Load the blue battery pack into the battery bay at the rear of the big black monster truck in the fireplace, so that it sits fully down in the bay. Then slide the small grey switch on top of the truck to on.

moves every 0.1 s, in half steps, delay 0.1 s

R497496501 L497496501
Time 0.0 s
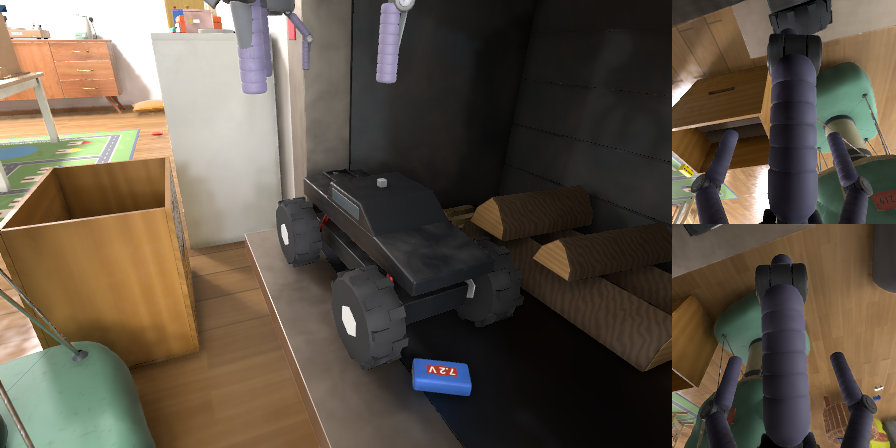C526 R494507317500600500560500420102e442382287 L473513431500600500560500420102e400403420

R500504500500506500500
R504514501500514500495
R514536500502532501500
R526558500502554501489
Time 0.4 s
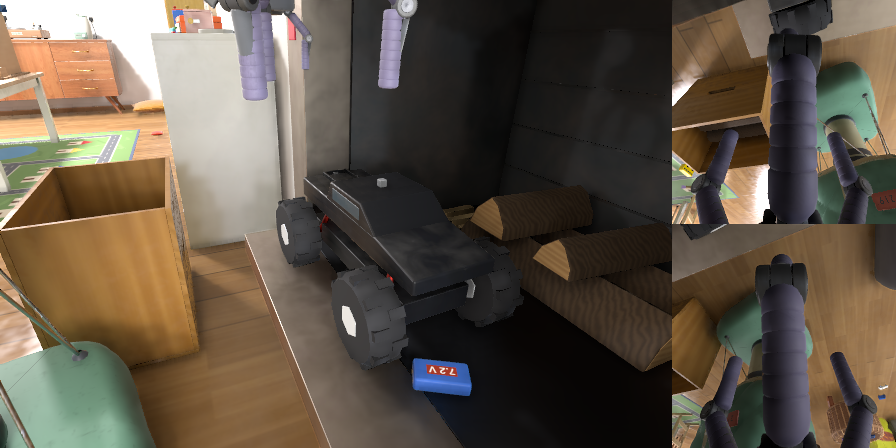C526 R495508317500600500556500417101e442383288 L472512431500600500560500420102e400403420

R539582502503576499500
R547600505504592501494
R553612506504602501500
R558616507503608502494
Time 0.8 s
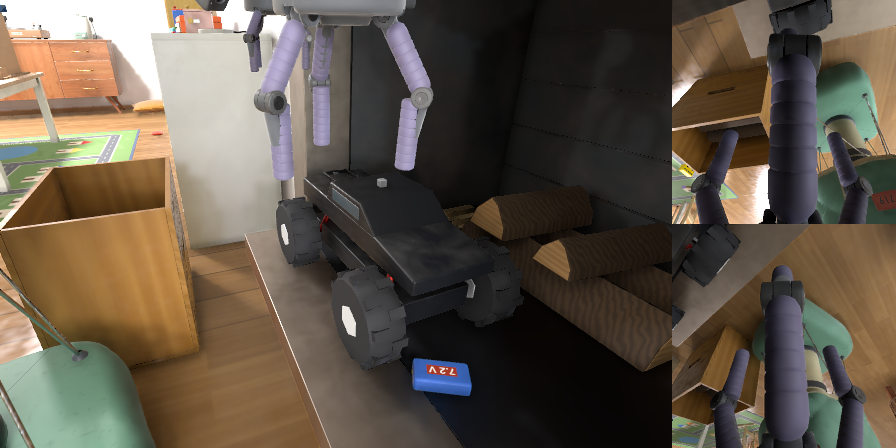C526 R501522317499600502519502402086e451391289 L473512431500600500560500420102e400403420

R561618509503610502500
R563618510503610502493
R563616513505610503500
R564614516504610505500
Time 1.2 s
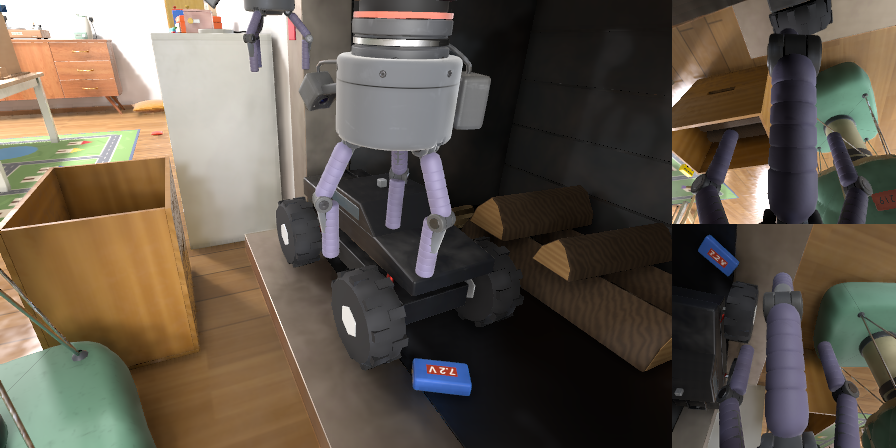C526 R511541319499600504460503409074e463408292 L473512431500600500560500420102e400403420

R562610519504612505500
R559608522503612507500
R557604526503612507500
R556602527503610507500
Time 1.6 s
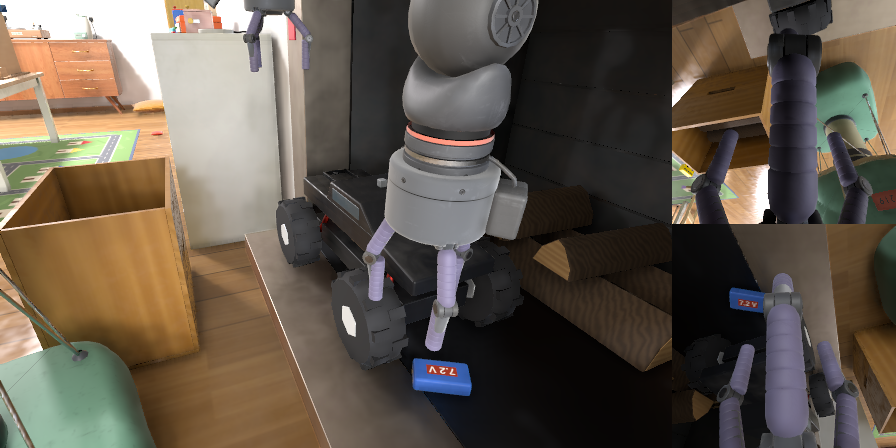C526 R521559322498600507414502448074e472427296 L473512431500600500560500420102e400403420

R553598532503610507500
R549594535503610507500
R543590540503608509500
R538586544503606509500
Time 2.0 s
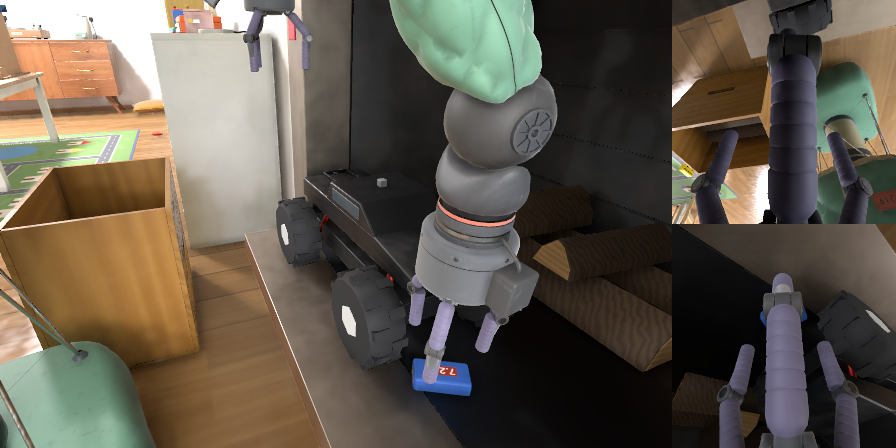C526 R530575327498600510400497506074e476446300 L473512431500600500560500420102e400403420

R534580546503592509500
R527572546503576507500
R518558541502554504500
R512542532502534501500
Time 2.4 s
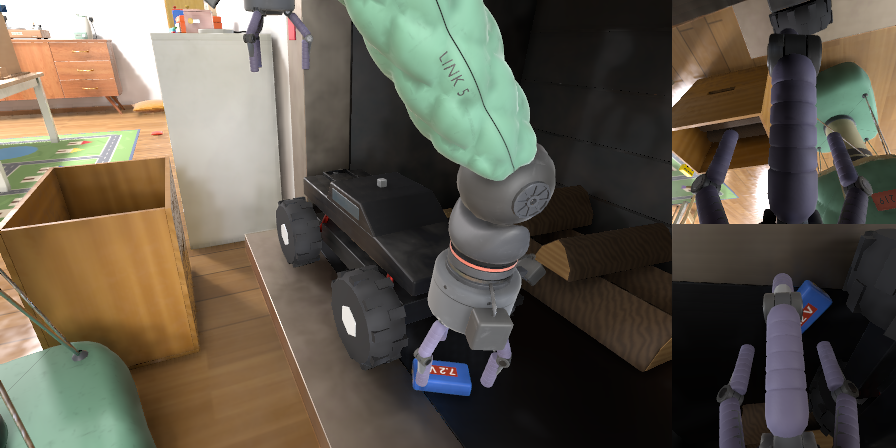C526 R535589334498599512416491553074e477465306 L473512431500600500560500420102e400403420

R506524520500518500500
R502510511
hold
hold
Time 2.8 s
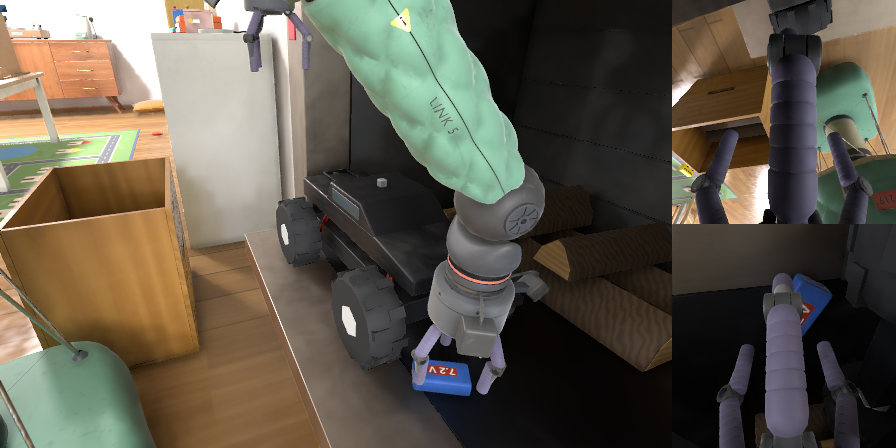C526 R536594337498599513422491562074e476473310 L473512431500600500560500420102e400403420

hold
hold
hold
hold
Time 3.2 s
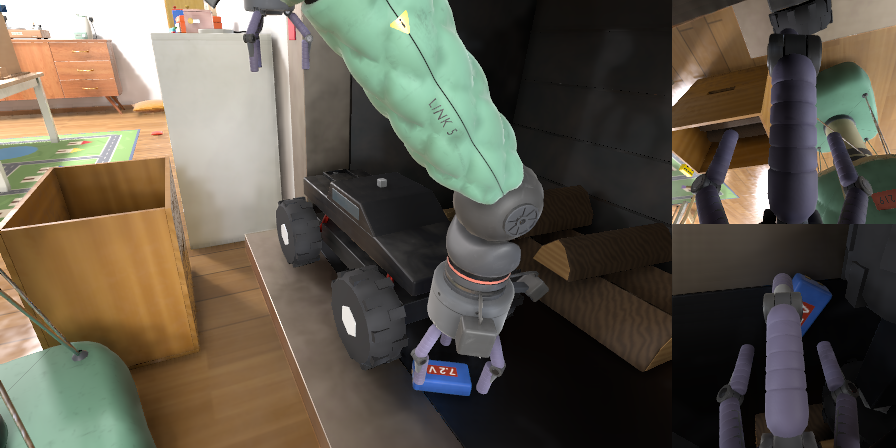C526 R537594337499599513422491562074e476473310 L472512431500600500560500420102e400403420

R497494501
R497492501
hold
hold
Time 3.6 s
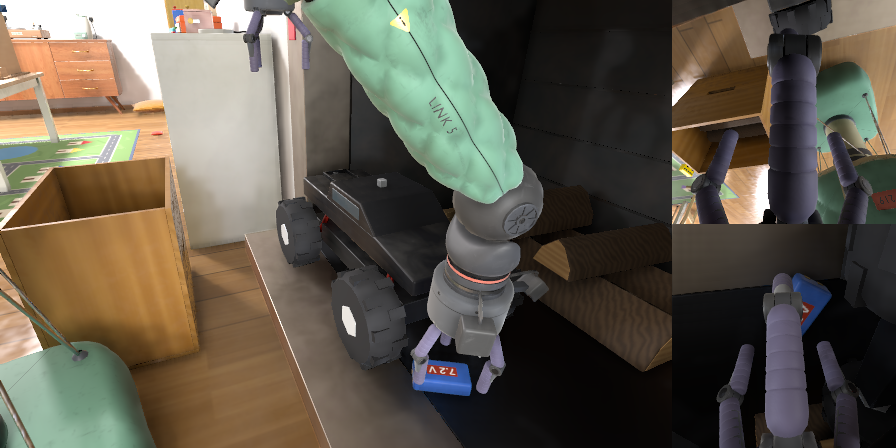C526 R536593337499599513422491562074e476473310 L473512431500600500560500420102e400403420

hold
R496504502
R495516504
R494532508
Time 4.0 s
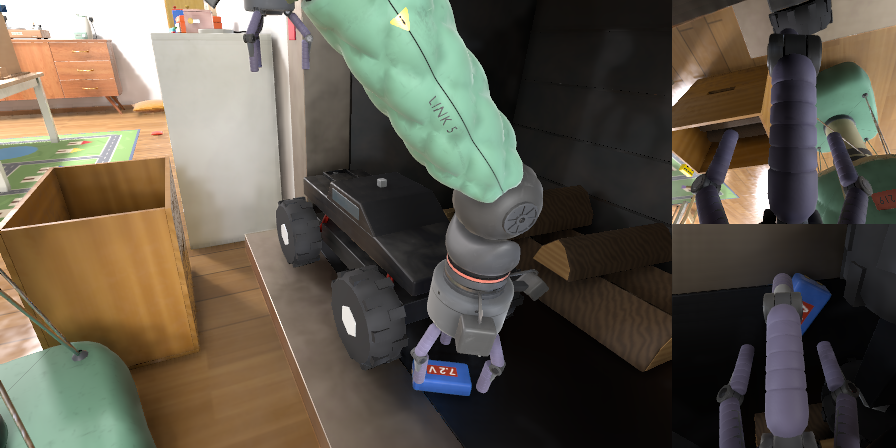C526 R536594337499599513422491562074e476473310 L473512431500600500560500420102e400403420

R493540510
R494536508
R496526507
R498512503
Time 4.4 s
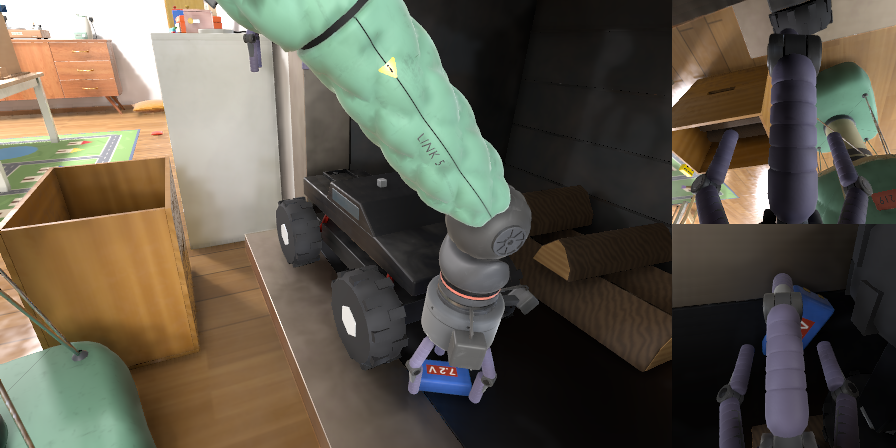C526 R536600339498599513422491562074e475480312 L473512431500600500560500420102e400403420

hold
hold
R497498501500500500471
hold
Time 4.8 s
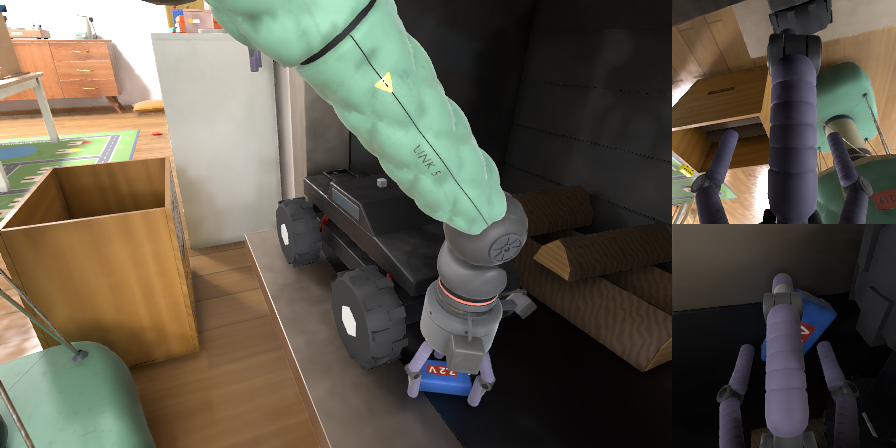C526 R536601339499599513422491562074e474482313 L473512431500600500560500420102e400403420

hold
hold
hold
hold
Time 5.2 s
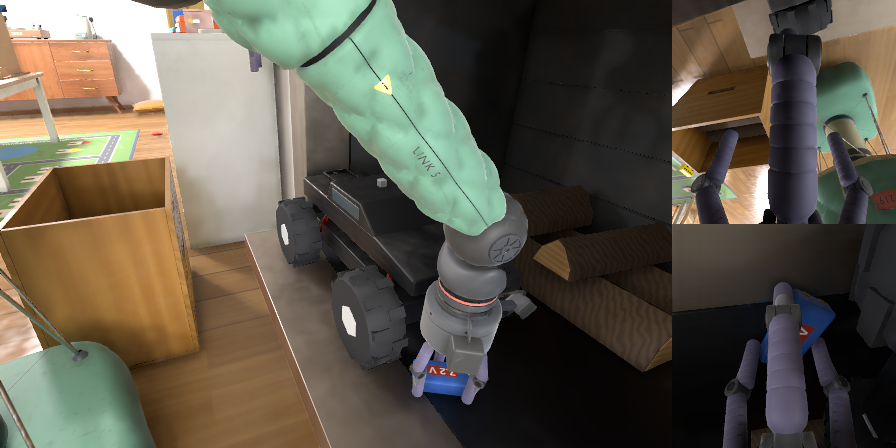C526 R536602339498599513422491562059e474482313 L472512431500600500560500420102e400403420

hold
hold
R497490498500498500500
R494486494500496500500
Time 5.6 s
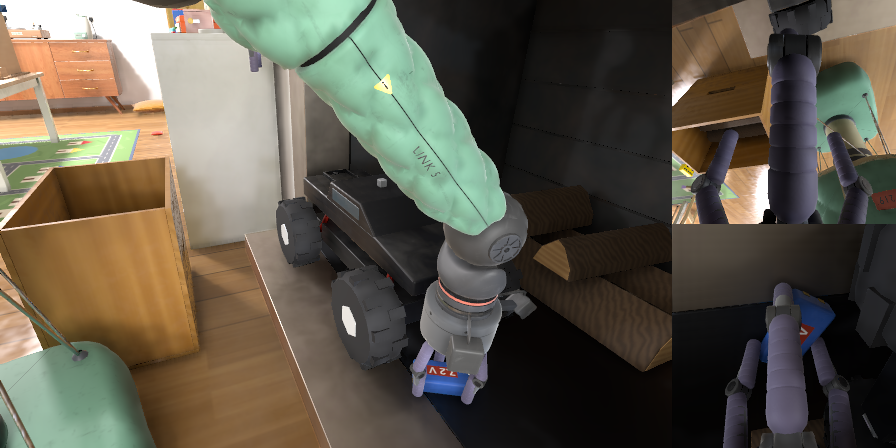C526 R536602339498599512422491562058e474482313 L473512431500600500560500420102e400403420

R490476479500490500500
R484470463500482500500
R468466443500470500500
R454462429500458500500
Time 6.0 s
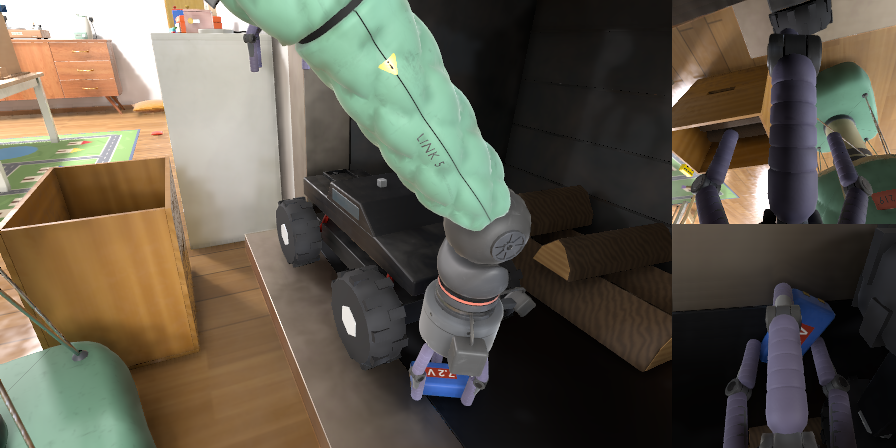C526 R534599336498599512418491557058e475478310 L473512431500600500560500420102e400403420

R431454419502444501500
R411448420502432501500
R390442442502420501500
R374442470500410500500
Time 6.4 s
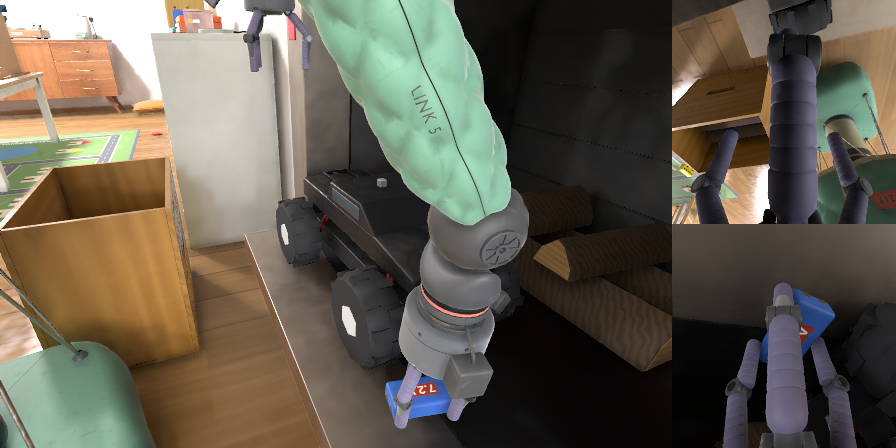C526 R523593323494599512405491529058e476465301 L473512431500600500560500420102e400403420

R367448508497402501500
R368460544496398499500
R378474580497400498500
R393488604497402498500
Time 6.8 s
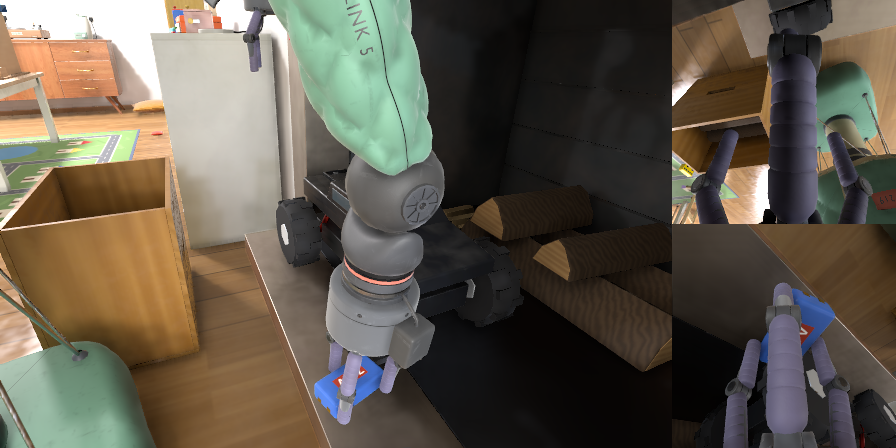C526 R503586325490599506403492477058e473449298 L472512431500600500560500420102e400403420

R410500622498406496500
R425512632498410496500
R439522640499416494500
R453528639501420496500
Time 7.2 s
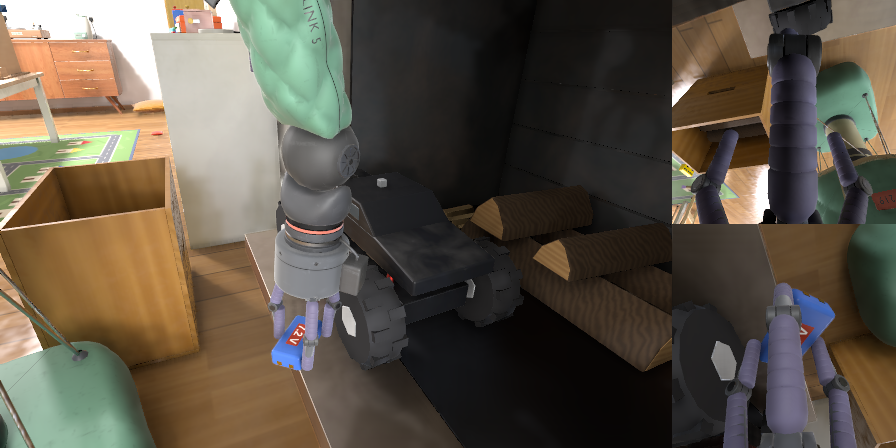C526 R489586344491600499427492432058e470447312 L473512431500600500560500420102e400403420

R467534634501426496500
R477536626502432497500
R486536613501438498500
R493534601501446498500
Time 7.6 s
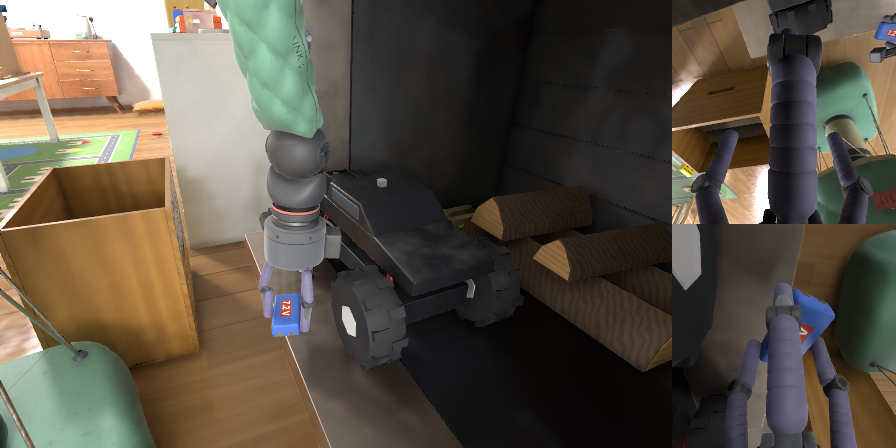C526 R484592365494600495460493409058e467453330 L473512431500600500560500420102e400403420

R499530585501454498500
R501530570501462498500
R502526552501472498500 L498498499
R501522534500482500500
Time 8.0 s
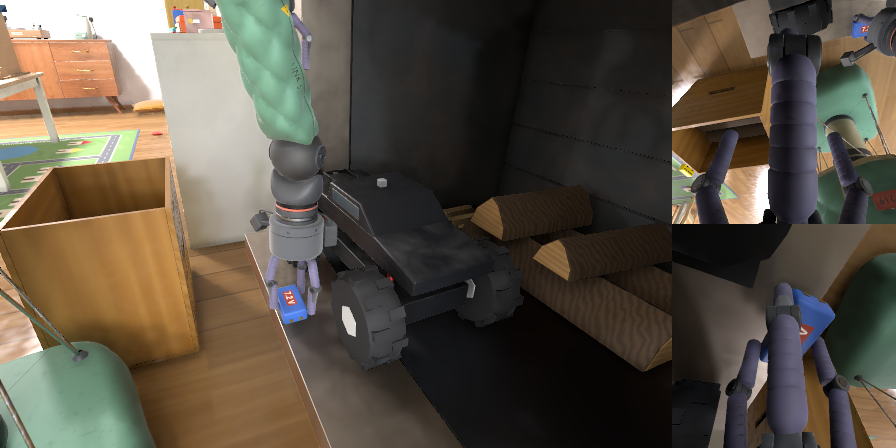C526 R484598378495600494484493401058e464461341 L472512431500600500560500420102e400403420

R500516519
R500510507502496501500
hold
hold
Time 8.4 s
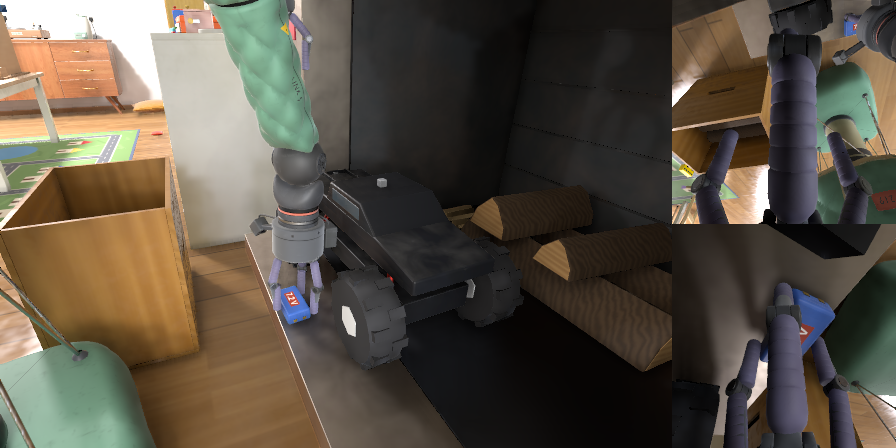C526 R484601382495600494490494401058e463466344 L472513431500600500560500420102e400403420

hold
hold
hold
R498498499499500497516
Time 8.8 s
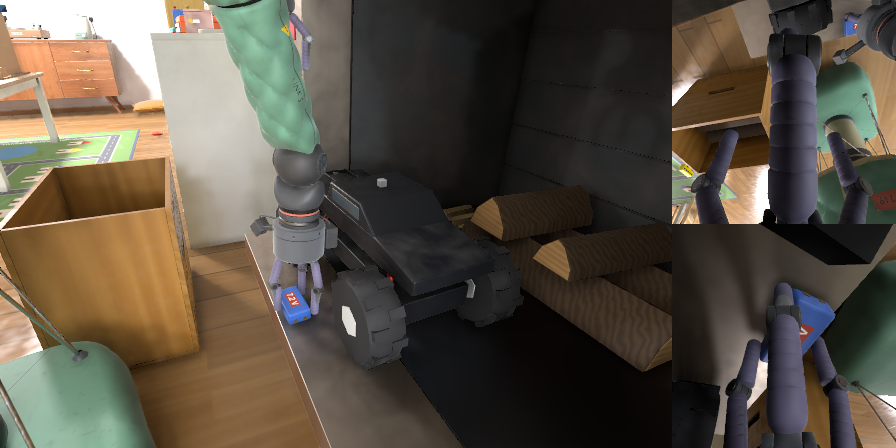C526 R484601382495600494490494401058e463467344 L472513431500600500560500420102e400403420

hold
hold
R498498499500500500500
hold
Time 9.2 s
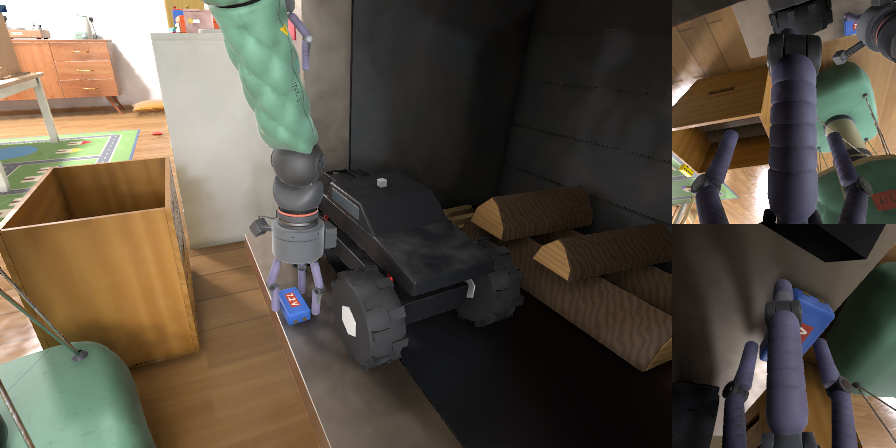C526 R484602382496600494490494401071e463467344 L472513431500600500560500420102e400403420

hold
hold
R498490499 L493506496501498498500
R498482499 L489518488501498496500
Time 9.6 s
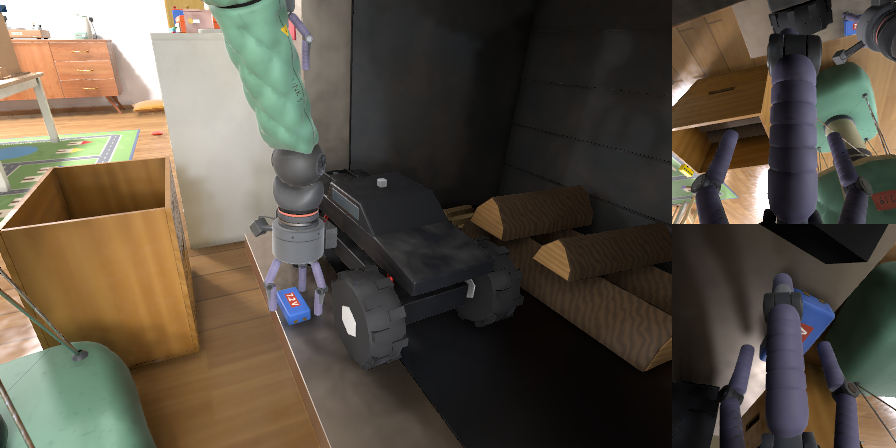C526 R484601382496600494490494401074e463467344 L473513431500600500560500420102e400403420

R494462494500498500500 L480540475503494492500
R489444488500492500500 L472560462505492489500
R483418472502478501500 L469586446507490486500
R475398455503460502503 L468602433507488483500
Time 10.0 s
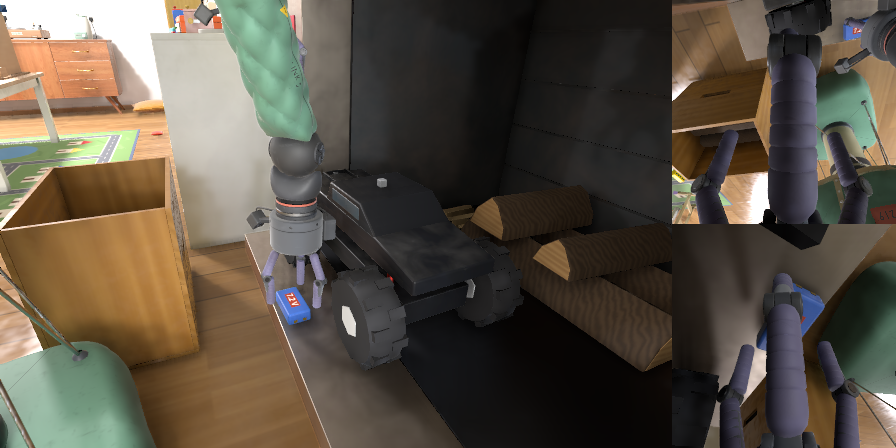C526 R483596380496600494493494400074e464462344 L470520427504600502562499422102e399403420

R472382434504438501500e519368450 L472612422505486482500
R469376417504420501512e515362438 L479618416506486480500
R470374401506410502500e511362421 L487620410506486480500
R473374391505404503520e502366410 L496620408504486479500
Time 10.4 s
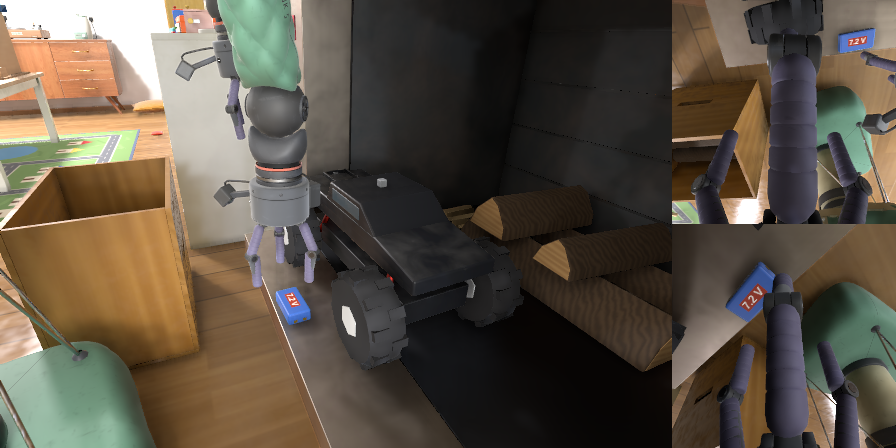C526 R479578370498600496526496403076e466442336 L466538416513599507568496427102e402408417

R479376383503404502500 L506618408503486481500
R485380377503402502509 L513618408503488481500
R493384373503402499500 L522618412503488481500
R500390373503402499500 L529618416504486479500
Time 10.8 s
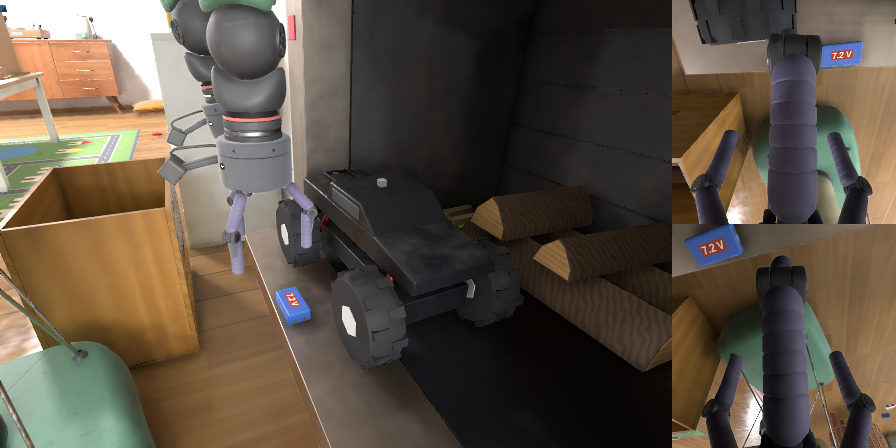C526 R477559352499600498571499430101e465421321 L467558401522597510572491432102e409422409

R510398380503406499500 L537616422504486479500
R515410390500414500500 L545612429504486479500
R515430412500430500500 L550604439503488481500
R512452438500448500500 L551596448504490483500e515620438
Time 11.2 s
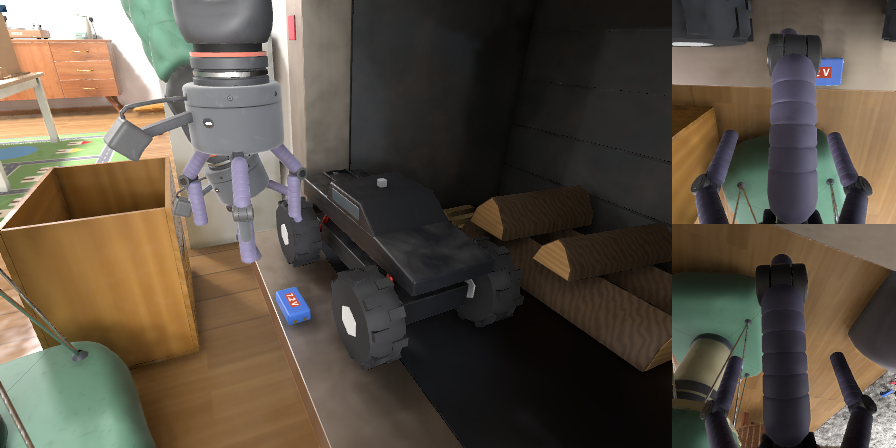C526 R478543334500600500596500473102e462404304 L473577389531594514576485437102e412442397

R507472464 L550582461503492485500e516608451
R504486483498486499500 L545566472
L535548483
L528530490
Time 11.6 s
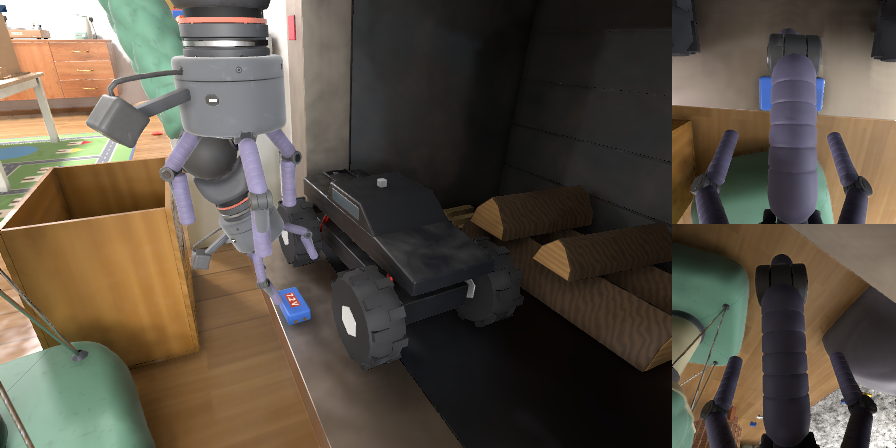C526 R480539328501600500599499490102e460398297 L480590382536592516577480440102e414459388

R498496499
hold
hold
L500498500
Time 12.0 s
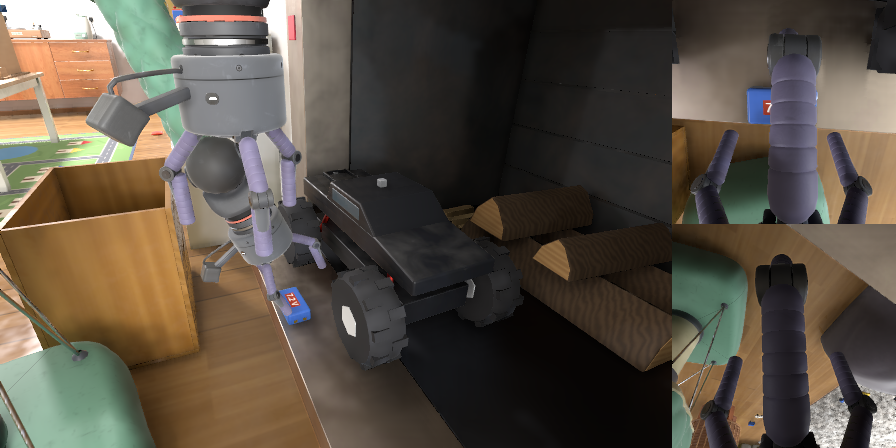C526 R480539327501600500600499490102e460398297 L483593381537591517577480440102e415464386

hold
hold
hold
hold
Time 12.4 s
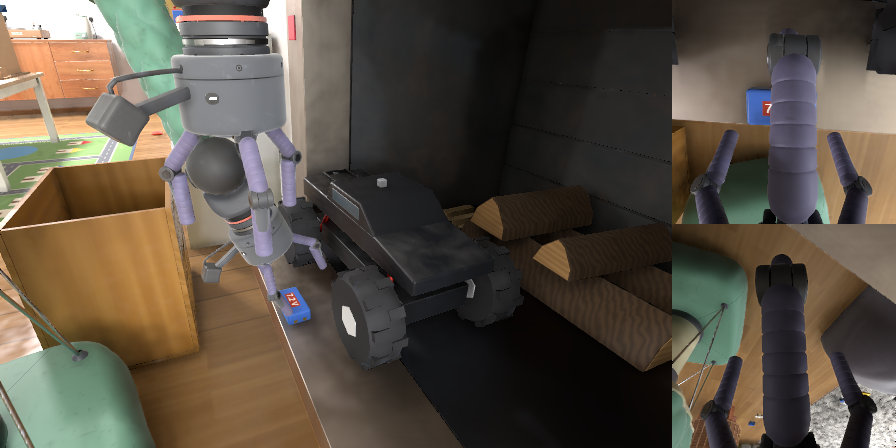C526 R480539327501600500600499490102e460398297 L483594381537591517577480440102e415465386

L497494501
R497498501
hold
hold
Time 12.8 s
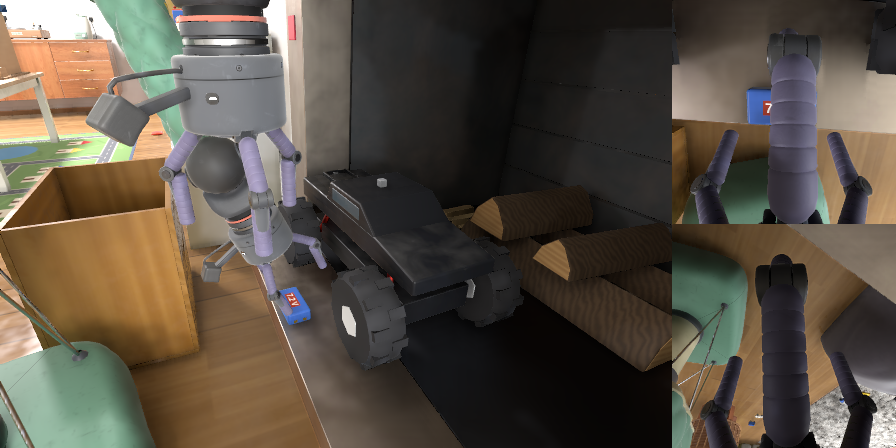C526 R480539327501600500600499490102e460398297 L483593381537591517577480440102e415464386

hold
L502502504
L509508508
L516518513
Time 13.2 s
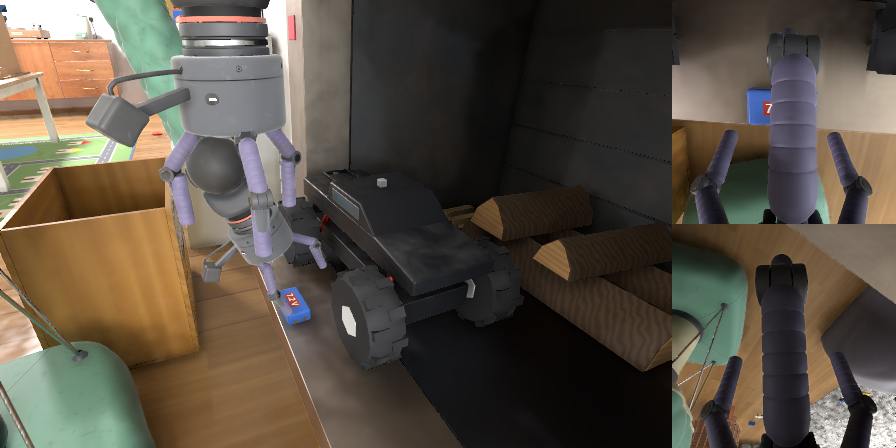C526 R480539327501600500600499490102e460398297 L483594381537591517577480440102e415464386

L522524514
L520522513
L513516509
L508506506
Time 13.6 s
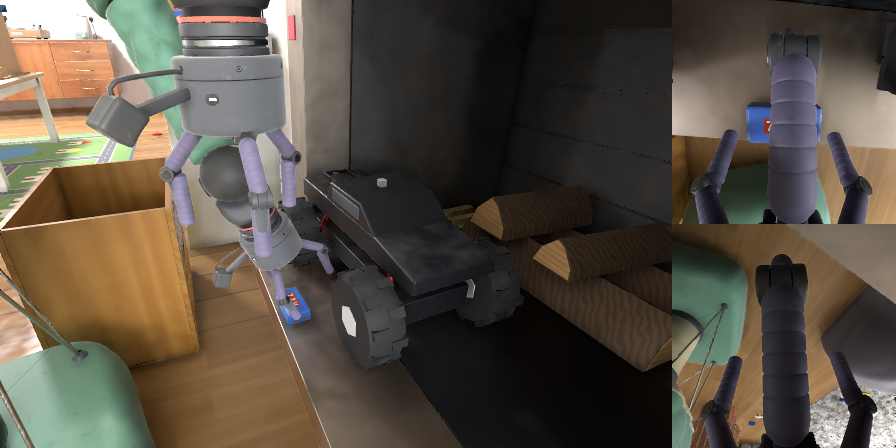C526 R480539327501600500600499490102e460398297 L487598383537592517577480440102e416469387

hold
hold
L497498501501500498469
hold
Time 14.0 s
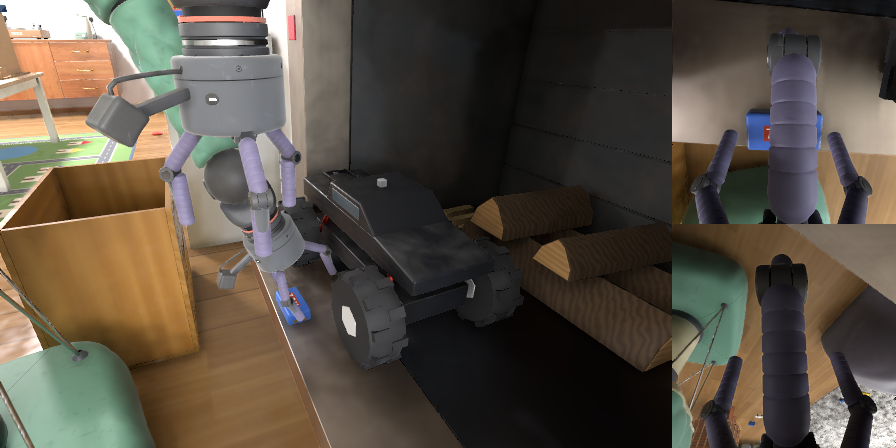C526 R480539327501600500600499490102e460398297 L487598384537591517577480440102e417471387

hold
hold
hold
hold
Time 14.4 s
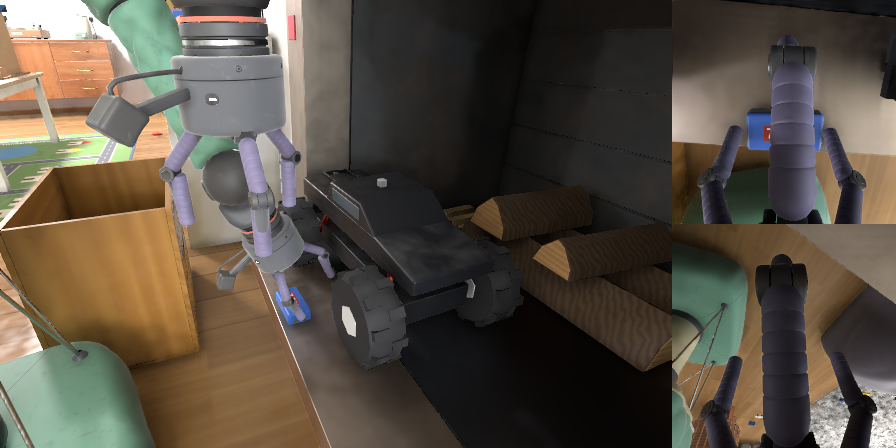C526 R480539327501600500600499490102e460398297 L487599384537591517577480440088e416471387

hold
hold
hold
hold
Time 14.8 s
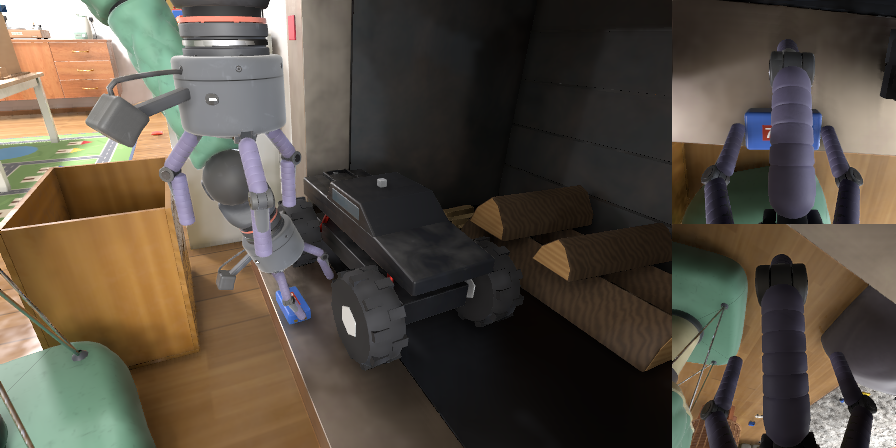C526 R480539327501600500600499490102e460398297 L487599384537591517577480440087e416471387

L500490500
L499480502
L498456503
L494428508
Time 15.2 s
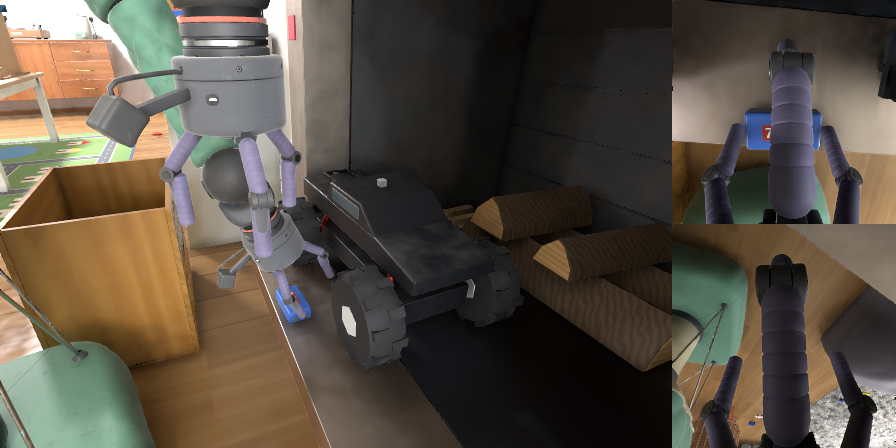C526 R480539327501600500600499490102e460398297 L487597384538591517577480440087e416470387

R497496501 L489396517497500501500
L486372529496500499500
L481354543
L476350558496498499500e476356558
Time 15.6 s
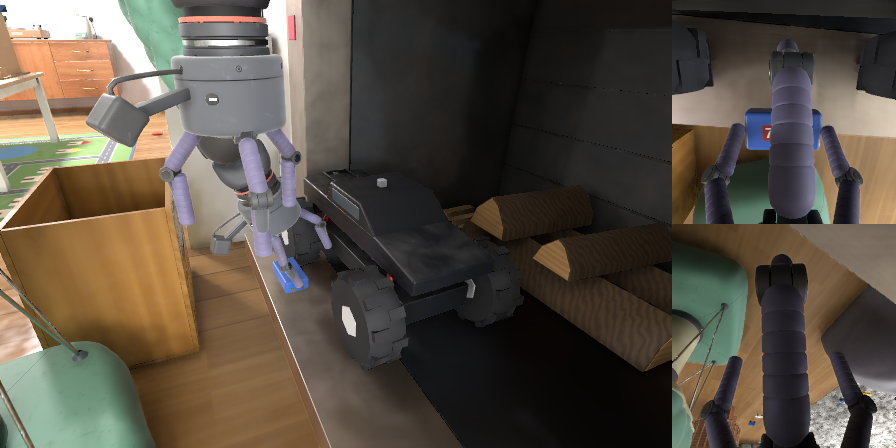C526 R480539328501600500600499490102e460398297 L486582387538591516577478440087e415457390

L475356574496498499500
L475372589494498498500
L482400593
L488428590
